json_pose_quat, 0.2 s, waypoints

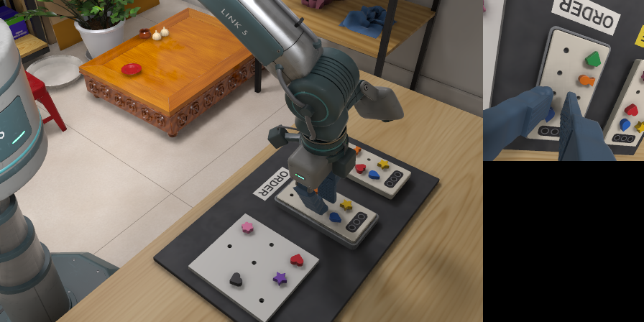R 733 166 58, 5 21 -98, 19 96 21, 14. Camera 885 -396 660, -35 64 -68, 88 48 0
{"arm": {"position": [0.733, 0.166, 0.058], "rotation": [0.014, 0.098, 0.989, 0.106], "gripper": 0.014}}

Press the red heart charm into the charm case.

{"arm": {"position": [0.732, 0.166, 0.049], "rotation": [0.013, 0.090, 0.990, 0.112]}}
